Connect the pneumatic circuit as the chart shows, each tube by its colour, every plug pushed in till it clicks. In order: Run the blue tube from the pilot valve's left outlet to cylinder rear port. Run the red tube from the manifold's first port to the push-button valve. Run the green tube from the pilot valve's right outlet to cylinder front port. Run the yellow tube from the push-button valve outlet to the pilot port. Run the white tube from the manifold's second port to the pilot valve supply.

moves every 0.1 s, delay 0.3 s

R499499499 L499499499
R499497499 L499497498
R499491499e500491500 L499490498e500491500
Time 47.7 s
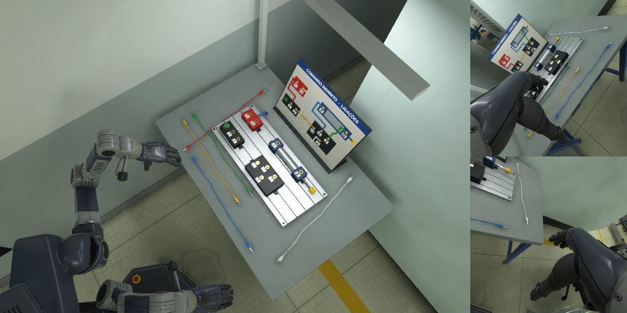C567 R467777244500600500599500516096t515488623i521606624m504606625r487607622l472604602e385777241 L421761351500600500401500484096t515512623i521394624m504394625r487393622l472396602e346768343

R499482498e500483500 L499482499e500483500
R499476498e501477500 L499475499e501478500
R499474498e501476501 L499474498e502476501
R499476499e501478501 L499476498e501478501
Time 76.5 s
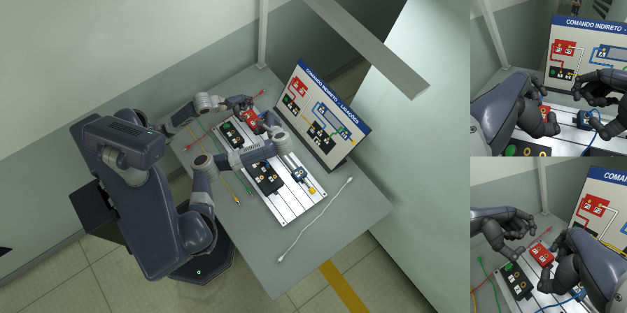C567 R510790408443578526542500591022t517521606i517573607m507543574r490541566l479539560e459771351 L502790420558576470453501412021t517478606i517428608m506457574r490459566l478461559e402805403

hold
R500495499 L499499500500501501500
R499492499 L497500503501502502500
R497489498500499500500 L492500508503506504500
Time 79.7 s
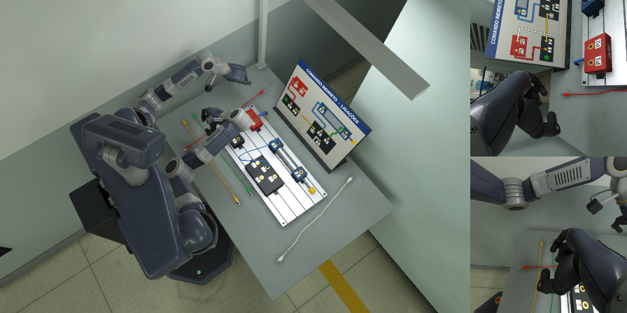C567 R453785403449584481465500594022t517521606i517573607m507543574r490541566l479539560e434770347 L492799469514590540405500533021t517478606i517428608m506457574r490459566l478461559e395781432

R477529497500492499500 L522505509511515494500
R477535497501492499500 L523510508510515493500
R477539496501491500500 L523517508510515493500
R478541496501491500500e497514487 L523526508510514493500
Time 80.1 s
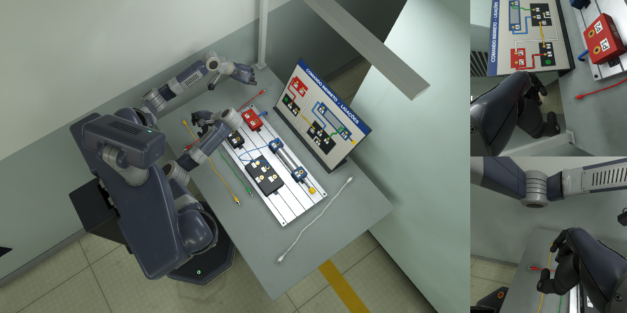C567 R443793402454585475453501588022t517521606i517573607m507543574r490541566l479539560e429772344 L502801473531581550415500553021t517478606i517428608m506457574r490459566l478461559e399781432

R480541497501492499500e498512489 L523531508509514492500
R484539497501494499500e501512490 L518534505507511494500
R489537497501496499500e503512492 L512535503505507496500
R494533497e504510494 L506532501503504497500
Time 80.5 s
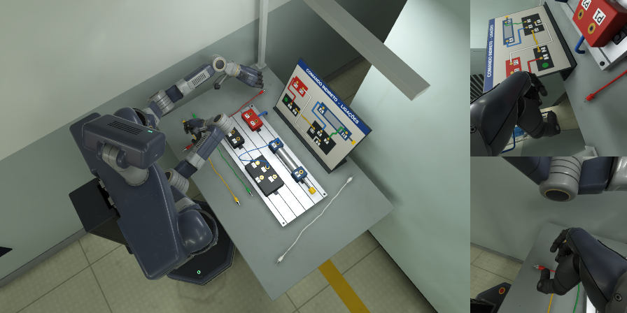C567 R434810402458586470442500581022t517521606i517573607m507543574r490541566l479539560e428779338 L513810477550570551428500570021t517478606i517428608m506457574r490459566l478461559e406783431

R497528498 L502527499
R500519499 L500520498
R500512499 L499513498501500500500
R500506499 L499505499
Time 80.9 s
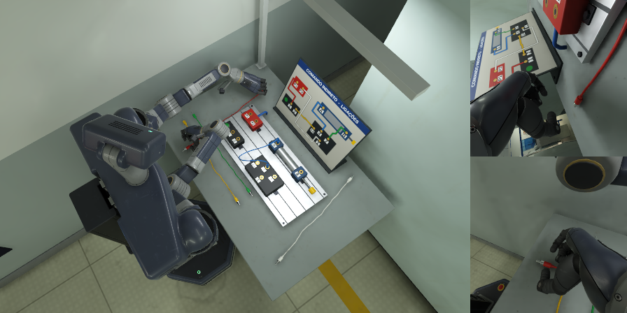C567 R429826401461586468437501578022t517521606i517573607m507543574r490541566l479539560e428784334 L518824479559563550436501576021t517478606i517428608m506457574r490459566l478461559e413786427

hold
hold
L500499498
R499500499t500504500i500496500 L500500498t500496500i500504500
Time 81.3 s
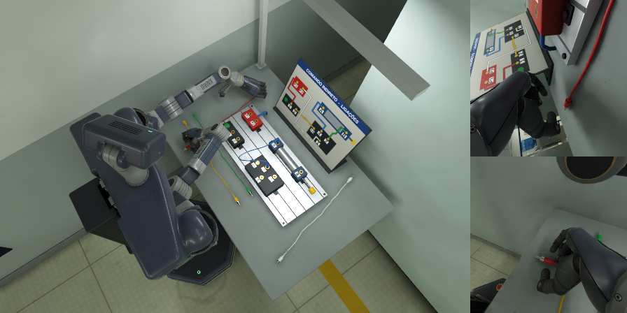C567 R429831401460586468438500578022t517521606i517573607m507543574r490541566l479539560e429785333 L518829479560563550436500577021t517478606i517428608m506457574r490459566l478461559e415787426

R497504502t500505500i500495500 L501504500t500495500i500505500
R494509504i500495500 L502509502i501505500
R492513505i500496500 L502513502i500504500
R493515505501500500500t500501500i500497500 L501515501500501500500t500499500i500502500
R496515503t500502500 L500514501t500498500
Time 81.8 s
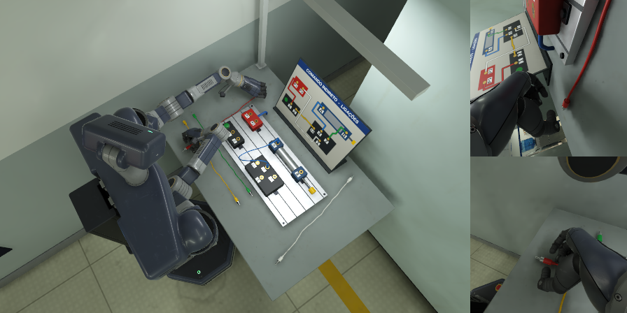C567 R429833402461586468438500578016t517525606i517568608m507543574r490541566l479539560e430785333 L518831479560563550436500577015t517474607i517432608m506457574r490459566l478461559e415787426

R498514501t500499500 L500512500t500500499i501502499
R499510499t500504499i501494498m500500499r500500499l500500499 L500509498t500497498i501505498m500500498r500500498l501499498
R500506499t500501500i500499500m500500501r500499500l500501500 L500506498t500500499i500501500m500500501r500500501l501500500
Rt501505499i501496499m500500499r500500499l500500499 Lt500500501i499498501m500500501l500500501
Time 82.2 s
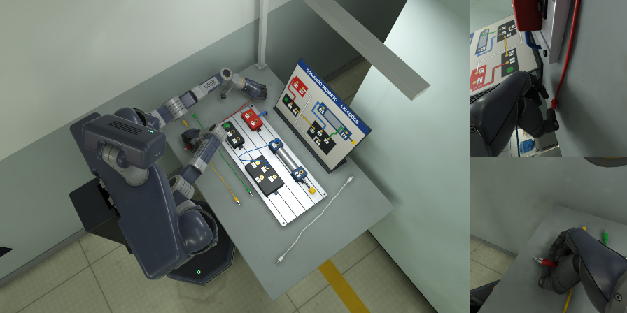C567 R426839404461586469438500578012t517527606i517565608m507543574r490541566l479539560e431786334 L519838480560563549436500577011t517472607i517435608m506457574r490459566l478461559e420786425

R500501498t500500501i499503501m500500501r500500501l500500501
Rt500499501 L499500498t500500501
Li500499500
hold
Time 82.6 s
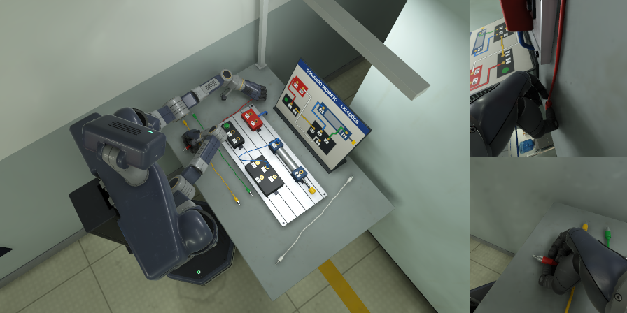C567 R426841405461587469438500578007t518530605i518562607m507543573r490540565l479539559e433786334 L519840480560563549436500577010t517471606i518436608m506457574r490460566l479461560e422786425

Rt499503501i500497501 Lt501496500i501504500
Rt500504501i501496501 Lt501495500
R500502498i501495500 Li501505500
Rt500503500i501495500 Li500505500
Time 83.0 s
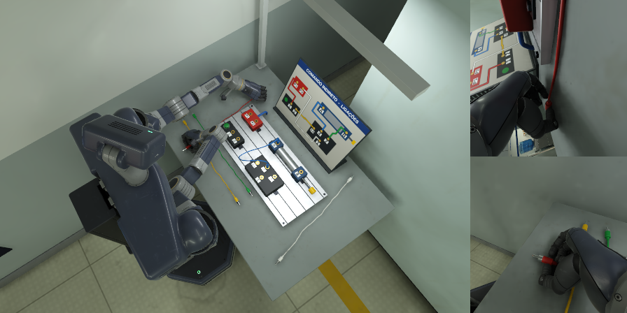C567 R426841405461587469438500578009t518530606i518564607m507543574r490540566l479539560e432786334 L519840480560563549436500577010t517471606i518435608m506457574r490459566l478461560e422786425

Rt499502500i500495500 Li500505500
Rt499499499i500499499 Lt500499500i500505500
Rt500503498i501495498m500500498r500500498l500500498 Lt500501499i500502499r500500499
Rt500507496i501492496m500500497r500500497 Lt501497498i501504497m500500497r500500497l501500498
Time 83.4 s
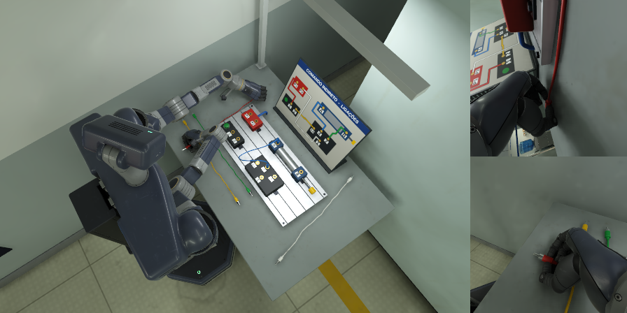C567 R426841405461587469438500578003t519534607i519559608m507543574r490540566l479539560e432786334 L519840480560563549436500577003t517466606i518440608m506457574r490459566l478461560e422786425

Rt500508496i501491496m500500497r500500497l501500497 Lt501493496i501507495l501500497
Rt500508496m500500497r500500497 Li501506497m500500497r500500497
Rt500508497m500500497r500500497l501501497 Lt501492497i502508497m500500497r500500497l501500497
Rm500500497r500500497 Lm500500497r500500497
